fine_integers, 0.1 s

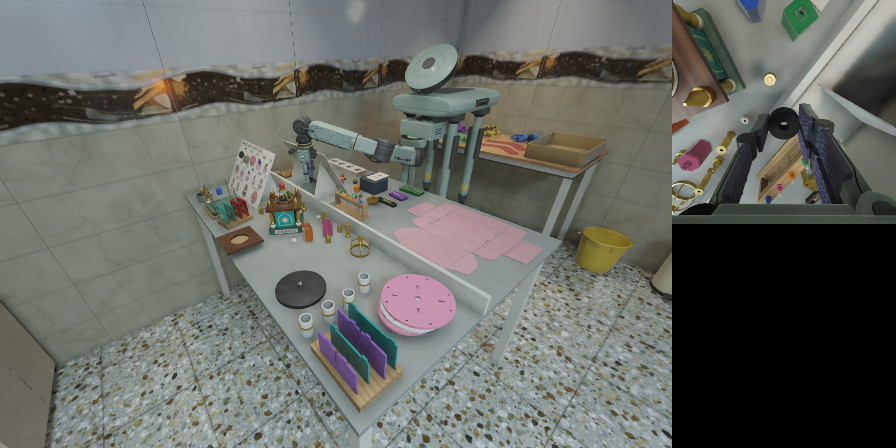R 784 -161 175, -6 -4 -100, -79 -61 7, 34. Base. Camera 1434 946 663, -50 -70 -51, -80 60 -4
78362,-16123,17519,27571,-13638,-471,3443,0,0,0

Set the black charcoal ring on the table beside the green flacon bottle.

81948,-19467,14520,26473,-16277,-51,3076,-4,-9,-1
